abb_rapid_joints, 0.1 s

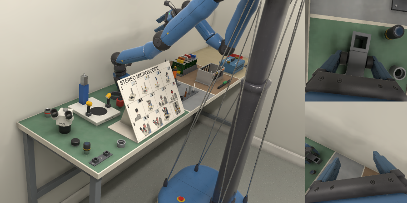R joints -10 5 125 0 -80 150, 578 -125 370, 75 14 -64, 47 -80 38, 94. L joints 2 33 31 21 -68 74, 569 158 26, -3 -34 -94, -100 8 1, 82. Torso joints 831. Base. Camera -516 1516 857, 48 -75 -46, -80 -59 11
T_ROB_R: MoveAbsJ [-10.2,5.1,125.2,0.4,-80.2,150.2], vmax, fine, tool0;
T_ROB_R: g_MoveTo 94.0;
T_ROB_L: MoveAbsJ [2.1,32.8,30.9,21.3,-68.0,74.3], vmax, fine, tool0;
T_ROB_L: g_MoveTo 82.4;
Set_torso [830.8];
Set_base [0.0,0.0,0.0];

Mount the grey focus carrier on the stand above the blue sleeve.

T_ROB_R: MoveAbsJ [-10.1,5.1,125.0,0.5,-80.2,150.1], vmax, fine, tool0;
T_ROB_L: MoveAbsJ [2.0,32.8,31.0,21.2,-67.8,74.4], vmax, fine, tool0;
T_ROB_L: g_MoveTo 46.8;
Set_base [0.1,-0.2,0.0];
